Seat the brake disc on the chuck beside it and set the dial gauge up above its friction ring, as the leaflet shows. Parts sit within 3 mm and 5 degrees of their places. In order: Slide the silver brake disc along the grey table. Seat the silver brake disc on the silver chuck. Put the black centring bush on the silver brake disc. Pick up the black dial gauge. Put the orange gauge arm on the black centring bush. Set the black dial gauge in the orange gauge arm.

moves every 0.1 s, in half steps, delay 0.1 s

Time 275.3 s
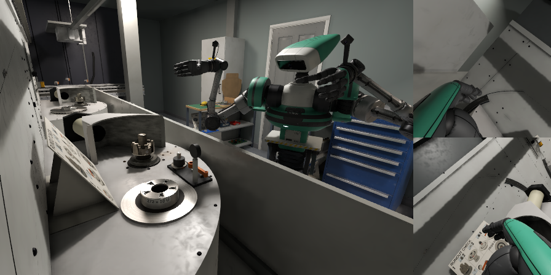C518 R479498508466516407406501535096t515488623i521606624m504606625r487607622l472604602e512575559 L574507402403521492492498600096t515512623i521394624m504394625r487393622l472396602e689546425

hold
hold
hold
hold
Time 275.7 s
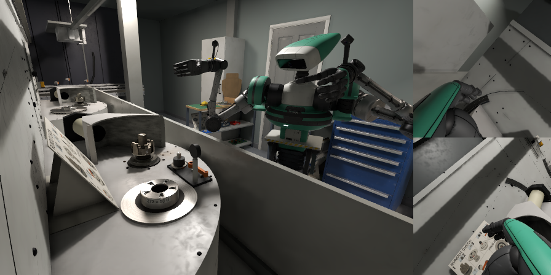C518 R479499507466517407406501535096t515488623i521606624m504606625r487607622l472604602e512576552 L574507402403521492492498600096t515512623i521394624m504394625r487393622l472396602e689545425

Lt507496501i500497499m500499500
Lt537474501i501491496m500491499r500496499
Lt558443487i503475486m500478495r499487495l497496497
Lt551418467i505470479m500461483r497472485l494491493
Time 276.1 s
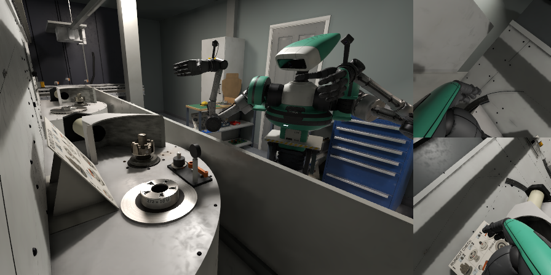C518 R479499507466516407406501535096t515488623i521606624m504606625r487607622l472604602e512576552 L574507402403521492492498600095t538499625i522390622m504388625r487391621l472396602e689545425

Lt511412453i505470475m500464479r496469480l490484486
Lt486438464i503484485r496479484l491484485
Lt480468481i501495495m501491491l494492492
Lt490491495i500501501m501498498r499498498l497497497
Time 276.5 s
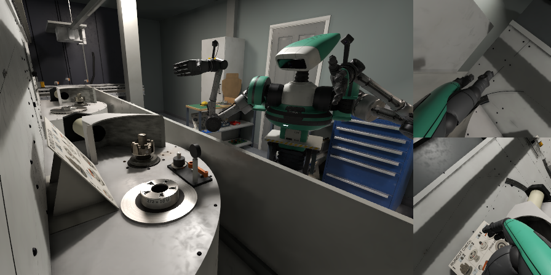C518 R479499507466516407406501535096t515488623i521606624m504606625r487607622l472604602e512576552 L574507402403521492492498600035t567404578i526359600m504349604r483359601l462381591e689545425

Lt496497499i499520512m500511508r500504504l499500500
Lt501502501i497542511m500537517r502523513l501508505
Lt503504503i497552501m500557511r503547512l504528509
Li498538492m500550498r503549503l506543503
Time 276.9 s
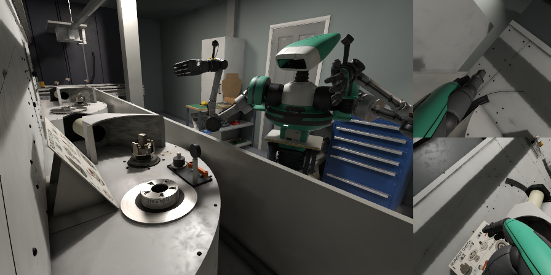C518 R479499507466516407406501535096t515488623i521606624m504606625r487607622l472604602e512576552 L574507402403521492492498600003t560400577i524392614m504373617r484373611l462387595e689545425

Lt504503501m500530494r502537494l505536496
hold
Lt501501501i500502499m500505498l501506497
Lt500501501r500504498l501503497
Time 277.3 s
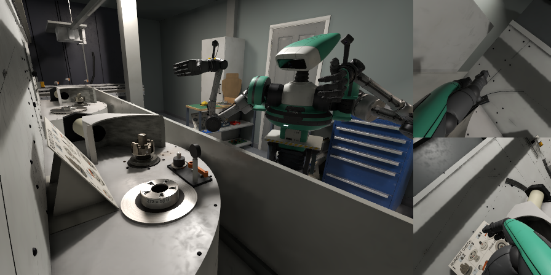C518 R479499507466516407406501535096t515488623i521606624m504606625r487607622l472604602e512576552 L574507402403521492492498600000t565404579i523419606m504414613r487419608l467428594e689545425

Rt507504501i500503499m500501500 Ll501503497
Rt537527501i501509496m500509499r500504499
Rt558557487i503525486m500522495r499513495l497504497 Lr500500499
Rt551582467i505530479m500539482r496528485l494509493
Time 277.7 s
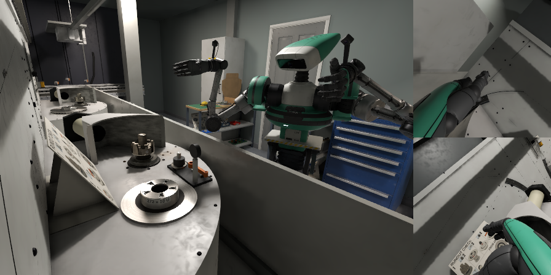C518 R479499507466516407406501535095t538501625i522610622m504612625r487609621l472604602e512576552 L574507402403521492492498600000t564404580i523420605m504416611r486422606l469432591e689545425

Rt511588453i505530475m500535479r495531480l490516486
Rt486562464i503516485m501522484l491516485
Ri501505495m501507493l494508492
Rt488509496i500498502m500501500r500502498l497503497
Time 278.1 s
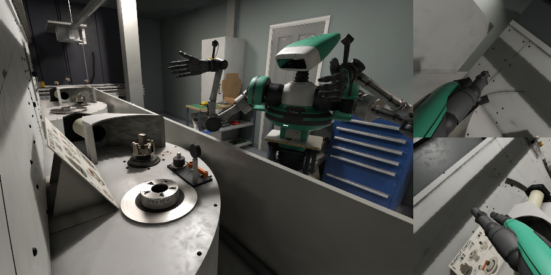C518 R479499507466516407406501535035t567596578i526641600m504651604r483642601l462619591e512575552 L574507402403521492492498600000t564404580i523420605m504416611r486421606l469432591e689545425

Rt496502499i499480512m500488509r501496504l499500499
Rt501498501i497459511m500464516r502477513l501492505
Rt504496503i497449501m500445509r503453512l504472509
Rt505495503i498462492m500451499r503448503l506457503
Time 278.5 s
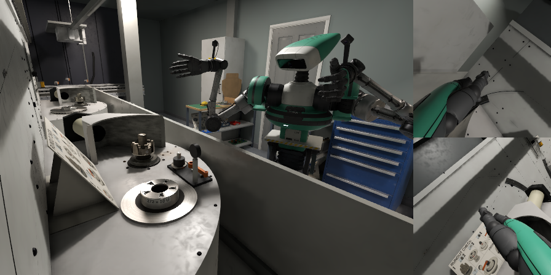C518 R479499507466516407406501535003t560600577i524609615m504626618r484628611l462613595e512576552 L574507402403521492492498600000t564404580i523420605m504416611r486421606l469432591e689545425

Rt504497501m500469492r502463494l505464495
Rt502499500i500494496
Rt501499500m500495497r500494497l501494497
Rt500499501r500497497l501496497
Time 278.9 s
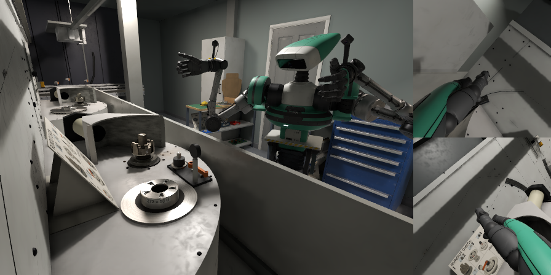C518 R479499507466516407406501535000t565596579i523581605m505585612r487581608l467571593e512576552 L574507402403521492492498600000t564404580i523420605m504416611r486421606l469432591e689545425

L498502501502500499500
Rl500498498 L493514498509500497500
L482536496523498494500e485492494
L469560496537496490500e478480491
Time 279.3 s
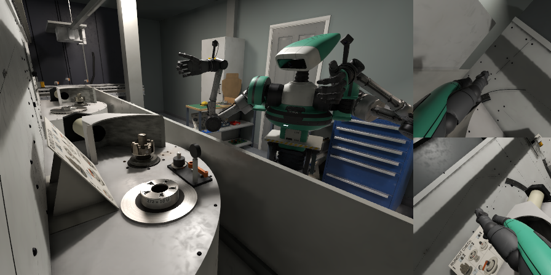C518 R479498507466516407406501535000t565595580i523580605m505584611r487579606l469568591e512575552 L573509402403523493491493599000t564404580i523420605m504416611r486421606l469432591e689545425

L465580495549492483500e473470488
L465598497557486474500e464462487
L474610498561478468500e456454488
L490614501561470462500e454444490
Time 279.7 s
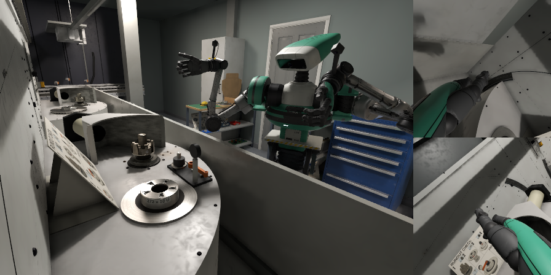C518 R479498507466516407406501535000t565595580i523580605m505584611r487579606l468568591e512575552 L566529401408538497480459589000t564404580i523420605m504416611r486421606l469432591e683539423

L510610499557462457500e458442493
L530594496550454455500e459438497
Re497500499 L546576493542450456500e463436502
L555554487533450459500e468436507
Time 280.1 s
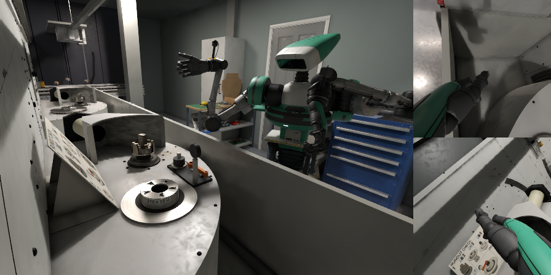C518 R479499507466517407406501535000t565595580i523580605m505584611r487579606l468568591e512576552 L570552400425565493443440556000t564404580i523420605m504416611r486421606l469432591e674528421

L557534487523454462500e475444508
L551518489517460469500e475456508
L542508492511468477500e486470507
L525502493506480485500e491482505
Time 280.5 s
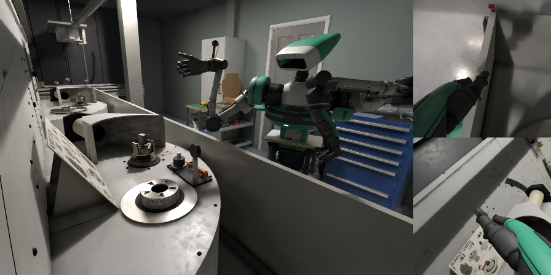C518 R479499507466516407406501535000t565595580i523580605m505584611r487579606l468568591e512575552 L582559397447583483416451524000t564404580i523420605m504416611r486421606l469432591e669516423

L511500496e494492502
L502500499e501494502
hold
hold
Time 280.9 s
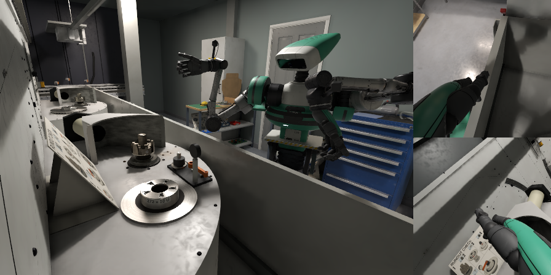C518 R479499507466516407406501535000t565595580i523580605m505584611r487579606l468568591e512575552 L584560396452586482413455518000t564404580i523420605m504416611r486421606l469432591e667513424

hold
R501498497
R502498487500496500500
R504500473501490497500
R507500458502486495500
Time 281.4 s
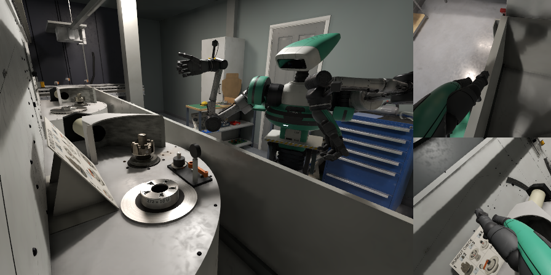C518 R479498505468517407406501533000t565595580i523580605m505584611r487579606l468568591e512575552 L584560397452586482413455518000t564404580i523420605m504416611r486421606l469432591e667513424

R510500444502480493500
R515502427504476492500
R523502414506472492500
R530504403507468489500
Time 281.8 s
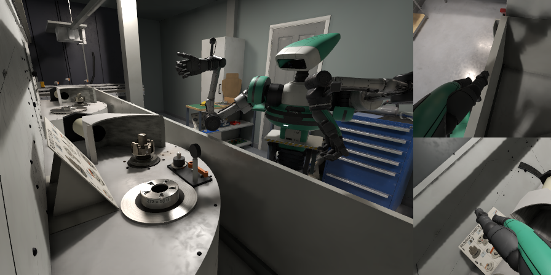C518 R482499492483521404402505518000t565595580i523580605m505584611r487579606l468568591e510573549 L584560397452586482413455518000t564404580i523420605m504416611r486421606l469432591e667513424

R538508396508464487500
R546512389510462486500
R554516386514462485500e488468464
R560520386518464483500e486462471
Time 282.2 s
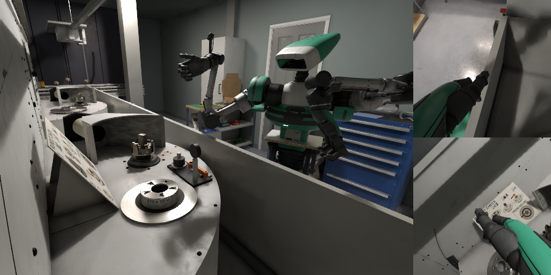C518 R492501469511528405401515493000t565595580i523580605m505584611r487579606l468568591e508568541 L584560397452586482413455518000t564404580i523420605m504416611r486421606l469432591e667513424

R566528391519466483500e488460470
R570536396521466480500e490460470
R570544402524470479500e490458470
R567550411529476479500e490454472
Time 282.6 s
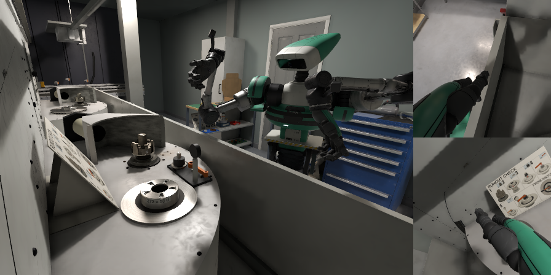C518 R507508447538538416409530473000t565595580i523580605m505584611r487579606l468568591e505559535 L584560397452586482413455518000t564404580i523420605m504416611r486421606l469432591e667513424

R559556420530480481500e493452475
R551560432531486481500e494454481
R539562442531490481500e494452483
R526564453531496481500e495456487
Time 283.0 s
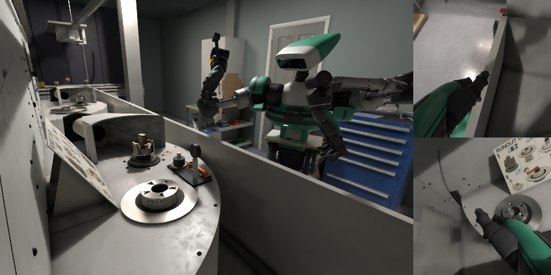C518 R520521431554549432418550470000t565595580i523580605m505584611r487579606l468568591e504549529 L584560396452586482413455518000t564404580i523420605m504416611r486421606l469432591e667513424

R515562463530502483500e497454486
R505560471529506486500e497456492
R495556479527510486500e498458494
R487550486523512488500e499462496
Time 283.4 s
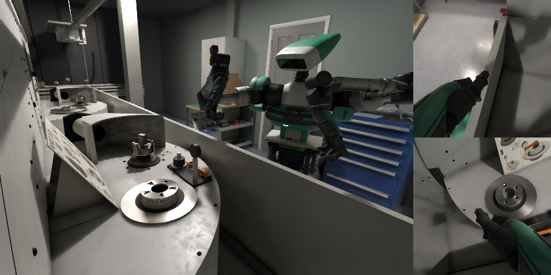C518 R522534423560556442425564484000t565595580i523580605m505584611r487579606l468568591e503540526 L584560396452586482413455518000t564404580i523420605m504416611r486421606l469432591e667513424

R480544490520514489500e499468498
R477536493518514492500e501472497
R474530498516514492500e501474497
R477524501513514494500e500476500
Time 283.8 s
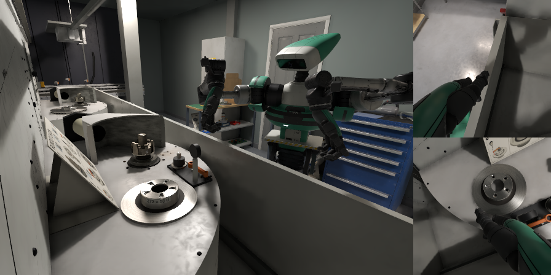C518 R518543421559559445430571501000t565595580i523580605m505584611r487579606l468568591e503533526 L584560396452586482413455518000t564404580i523420605m504416611r486421606l469432591e667513424

R479520501509512497500e500482500
R484512501506508498500e500486500
R490506501504504499500e501494502
Re501498502
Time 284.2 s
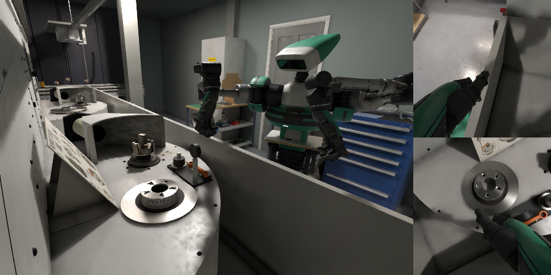C518 R514547421557561444433573511000t565595580i523580605m505584611r487579606l468568591e503529526 L584560396452586482413455518000t564404580i523420605m504416611r486421606l469432591e667514424

hold
hold
R500500500
hold
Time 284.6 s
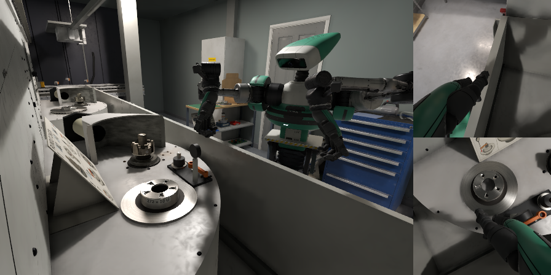C518 R514547421557561445432573511000t565595580i523580605m505584611r487579606l468568591e503528526 L584560397452586482413455518000t564404580i523420605m504416611r486421606l469432591e667513424

B502500498
B506501492
B512502485
B519503477
